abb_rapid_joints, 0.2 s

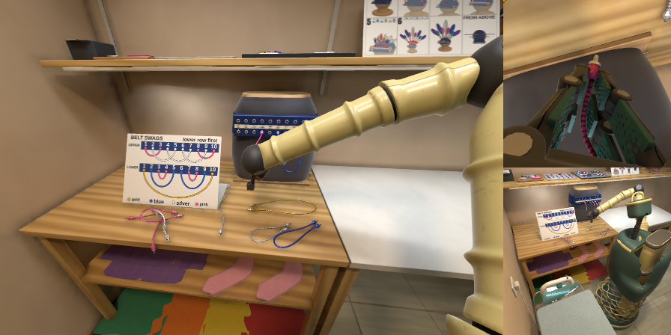R joints 140 31 44 122 -115 -63 -40, 763 -143 922, 74 -19 -64, 54 74 40, 12. Torso joints 413. Head -9 28. Camera 141 -15 1289, 87 -14 -47, -16 -99 0
MoveAbsJ [140.3,31.1,44.2,122.3,-115.0,-63.4,-39.8], vmax, fine, tool0;
g_MoveTo 11.7;
Set_torso [412.7];
Set_head [-9.0,28.0];

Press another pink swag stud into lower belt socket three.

MoveAbsJ [139.9,32.9,48.6,119.5,-107.6,-65.3,-26.9], vmax, fine, tool0;
g_MoveTo 0.0;
Set_torso [413.5];
